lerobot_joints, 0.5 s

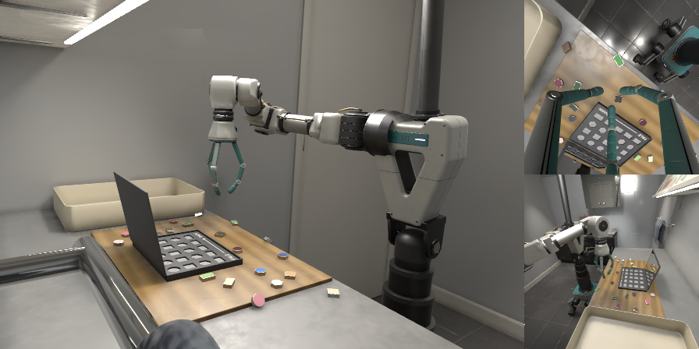R joints 99 83 -74 132 103 -104 -47, 424 -379 973, 0 1 -100, -14 99 1, 35, tips 0 -24 200, 20 12 200, -20 12 200. Torso joints 275. Base. Camera 968 600 1228, -57 -80 -18, -82 57 4
{"j1.pos": 98.9, "j2.pos": 82.5, "j3.pos": -74.1, "j4.pos": 131.9, "j5.pos": 103.3, "j6.pos": -103.8, "j7.pos": -47.1, "grip.pos": 20, "thumb_x.pos": 0.0, "thumb_y.pos": -23.9, "thumb_z.pos": 199.8, "index_x.pos": 20.4, "index_y.pos": 12.0, "index_z.pos": 199.6, "middle_x.pos": -20.4, "middle_y.pos": 12.0, "middle_z.pos": 199.6, "t1.pos": 274.8, "forward.pos": 0.0, "left.pos": 0.0, "turn_left.pos": 0.0}

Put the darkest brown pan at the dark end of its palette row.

{"j1.pos": 91.3, "j2.pos": 75.8, "j3.pos": -79.0, "j4.pos": 133.0, "j5.pos": 93.6, "j6.pos": -95.8, "j7.pos": -60.7, "grip.pos": 20, "thumb_x.pos": 0.0, "thumb_y.pos": -23.9, "thumb_z.pos": 199.7, "index_x.pos": 20.0, "index_y.pos": 11.4, "index_z.pos": 199.6, "middle_x.pos": -20.0, "middle_y.pos": 11.4, "middle_z.pos": 199.6, "t1.pos": 274.9, "forward.pos": 0.0, "left.pos": 0.2, "turn_left.pos": 0.0}
